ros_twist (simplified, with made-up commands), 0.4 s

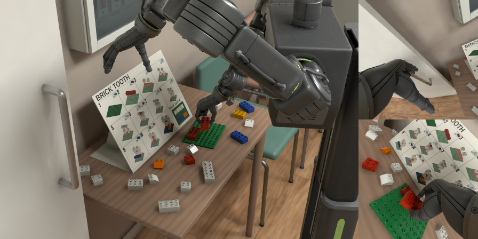R 291 -401 68, 0 0 -100, 100 -2 0, 17, tips 13 18 104, 13 59 105, 6 37 57, -8 35 50, -18 34 45. L 472 52 517, 0 0 -100, -100 0 0, 81, tips 13 10 103, 18 -89 104, 3 -90 105, -11 -90 102, -24 -88 86. Base. Camera 248 1093 1058, 8 -83 -55, -100 -10 0

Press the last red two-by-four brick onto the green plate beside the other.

right_twist: {linear: {x: 0.034, y: -0.087, z: -0.065}, angular: {x: 0.00, y: 0.01, z: -0.40}}
right_gripper: {position: 0.002}
right_thumb: {thumb_x: 0.000, thumb_y: 0.000, thumb_z: 0.000}
right_index: {index_x: 0.000, index_y: 0.000, index_z: 0.000}
right_middle: {middle_x: 0.000, middle_y: 0.000, middle_z: 0.000}
right_ring: {ring_x: 0.000, ring_y: 0.000, ring_z: 0.000}
right_little: {little_x: 0.000, little_y: 0.000, little_z: 0.000}
left_twist: {linear: {x: 0.000, y: 0.000, z: 0.000}, angular: {x: 0.00, y: 0.00, z: 0.00}}
left_gripper: {position: 0.081}
left_thumb: {thumb_x: 0.000, thumb_y: 0.000, thumb_z: 0.000}
left_index: {index_x: 0.000, index_y: 0.000, index_z: 0.000}
left_middle: {middle_x: 0.000, middle_y: 0.000, middle_z: 0.000}
left_ring: {ring_x: 0.000, ring_y: 0.000, ring_z: 0.000}
left_little: {little_x: 0.000, little_y: 0.000, little_z: 0.000}
cmd_vel: {linear: {x: 0.000, y: 0.000}, angular: {z: 0.000}}
